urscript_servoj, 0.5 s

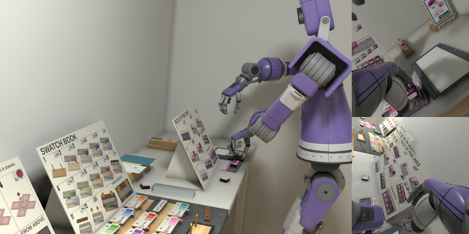R joints 47 80 -48 125 80 -50 -3, 369 -240 244, 0 0 -100, 71 71 0, 42, tips 16 19 124, 24 75 125, 6 76 125, -10 40 66. L joints 41 -14 -86 77 -5 -89 85, 304 -217 50, 0 0 -100, -100 3 0, 27, tips 16 -27 123, 24 -69 125, 7 -69 124, -10 -43 55. Torso joints 534. Base. Camera 19 1800 625, 28 -94 -21, -95 -30 8
servoj([0.8258, 1.3909, -0.8382, 2.1777, 1.4012, -0.8799, -0.0606]) # right
rq_move(143) # right
set_thumb([0.016, 0.019, 0.124]) # right
set_index([0.024, 0.075, 0.125]) # right
set_middle([0.006, 0.076, 0.125]) # right
set_ring([-0.010, 0.040, 0.066]) # right
servoj([0.7199, -0.2417, -1.5030, 1.3377, -0.0896, -1.5511, 1.4811]) # left
rq_move(183) # left
set_thumb([0.016, -0.027, 0.123]) # left
set_index([0.024, -0.069, 0.125]) # left
set_middle([0.007, -0.069, 0.124]) # left
set_ring([-0.010, -0.043, 0.055]) # left
set_torso([0.534])
set_base([0.000, 0.000, 0.0000])

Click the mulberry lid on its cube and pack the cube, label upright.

rq_move(144) # right
set_thumb([0.016, 0.018, 0.124]) # right
set_index([0.024, 0.076, 0.125]) # right
set_ring([-0.010, 0.041, 0.065]) # right
servoj([0.6999, -0.2476, -1.5129, 1.2665, -0.1074, -1.4856, 1.4972]) # left
rq_move(223) # left
set_thumb([0.019, -0.057, 0.112]) # left
set_index([0.021, -0.054, 0.121]) # left
set_middle([0.006, -0.054, 0.119]) # left
set_base([0.000, 0.000, 0.0002])
